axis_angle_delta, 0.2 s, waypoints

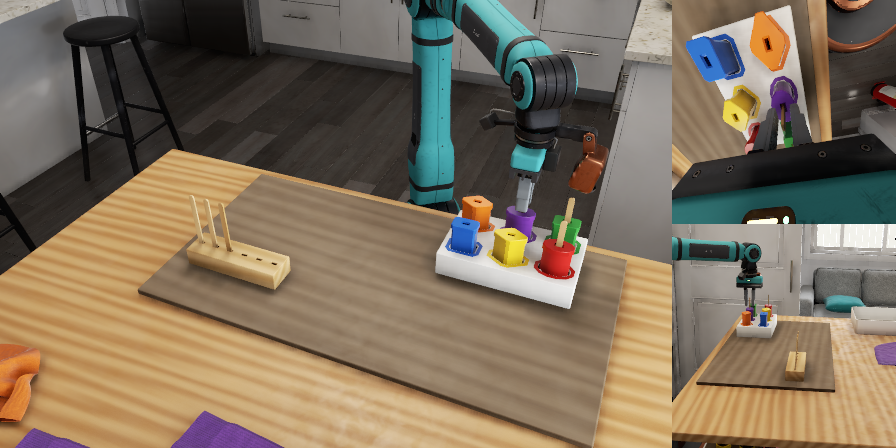R 356 347 1007, 0 0 -100, -98 -21 0, 18. Camera 1287 686 1652, -62 -52 -59, -62 78 -4

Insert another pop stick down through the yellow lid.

position: 0.0 0.0 1.9; rotation: -0.58 0.81 0.07 0.3
